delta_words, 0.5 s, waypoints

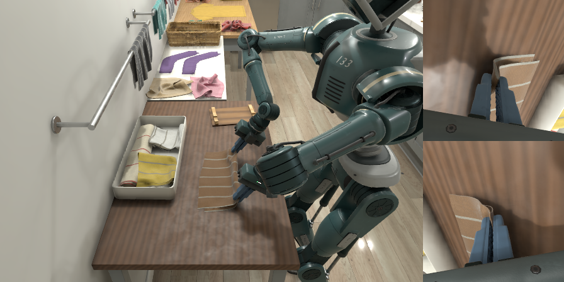R 81 781 967, -55 84 0, 84 55 -1, 3. L 76 780 720, -55 83 0, -83 -55 1, 8. Base. Camera 819, -1 61 80, 100 2 0

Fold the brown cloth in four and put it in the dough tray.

R right 2 down 2 tipaway 0 open 15 L right 3 down 2 near 1 tipaway 0 open 15 B500501500
